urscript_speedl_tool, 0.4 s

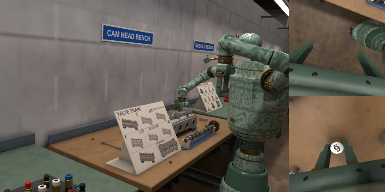R 343 504 2177, 0 100 0, -81 0 58, 31. L 370 146 1197, 0 100 0, 51 0 86, 110. Base. Camera 534, 1 16 99, 100 -6 0

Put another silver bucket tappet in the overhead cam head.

speedl(in_tool([0.107, -0.011, -0.099, 0.00, 0.00, 0.00]), a=5) # right
rq_move(252) # right
speedl(in_tool([0.000, 0.000, 0.000, 0.00, 0.00, 0.00]), a=5) # left
rq_move(0) # left
set_base([0.000, 0.000, 0.000])
